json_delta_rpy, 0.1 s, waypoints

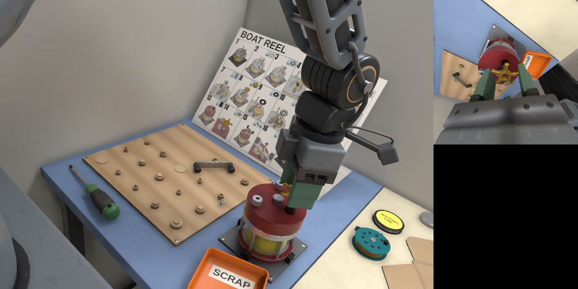R 483 -142 142, 0 0 -100, -76 -65 0, 45. Base. Camera 58 -277 455, 70 49 -52, 64 -75 15

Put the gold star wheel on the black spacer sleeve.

{"arm": {"position": {"x": 0.0, "y": 0.0, "z": -9.5}, "rotation": {"roll": 0.0, "pitch": 0.0, "yaw": -0.3}, "grip": 0.42}, "base": {"forward": -0.1, "left": 0.0, "turn_left": 0.1}}
